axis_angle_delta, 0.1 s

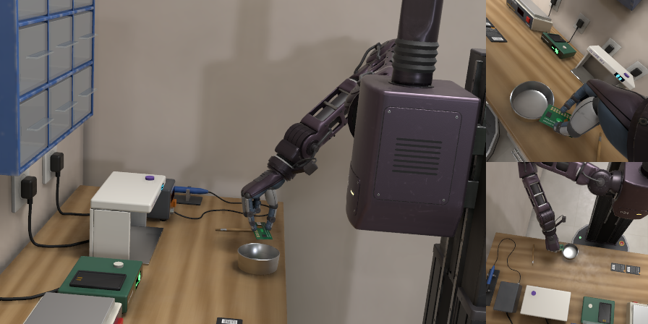R 266 -306 69, -5 14 -99, 95 30 0, 14, tips 12 15 105, 14 46 106, 5 38 54, -8 36 48, -18 35 44. Camera 271 1085 594, 2 -96 -27, -100 -4 7

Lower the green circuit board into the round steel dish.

position: 0.1 1.9 0.2; rotation: -0.04 -0.06 1.00 9.5; gripper: 0.0; thumb: 0.1 0.9 -0.1; index: 0.1 -0.9 -0.3; middle: 0.0 0.0 0.0; ring: 0.0 0.0 0.0; little: 0.1 -0.1 0.0
